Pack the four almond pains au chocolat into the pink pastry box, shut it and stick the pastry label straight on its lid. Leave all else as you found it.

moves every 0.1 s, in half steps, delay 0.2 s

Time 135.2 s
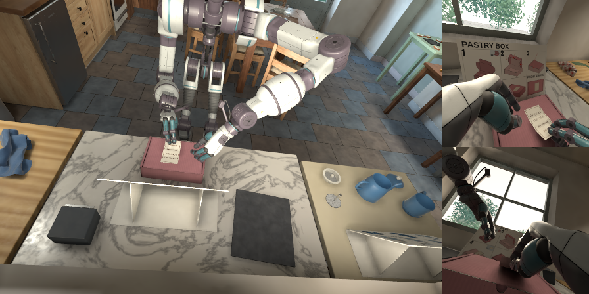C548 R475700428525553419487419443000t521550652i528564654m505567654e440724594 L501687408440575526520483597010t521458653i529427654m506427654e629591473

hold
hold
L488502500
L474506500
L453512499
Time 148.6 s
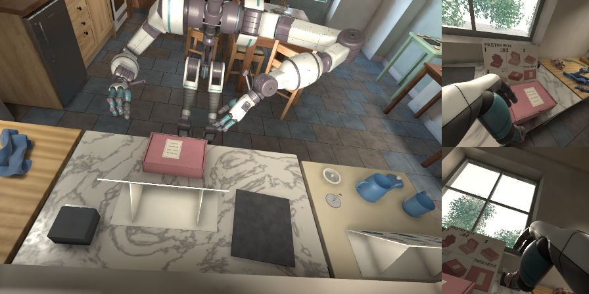C548 R420675438525553419488419443060t522518653i530598654m506598654e382698604 L525673447440576526520483596060t521482653i530402654m506402654e662594510

done
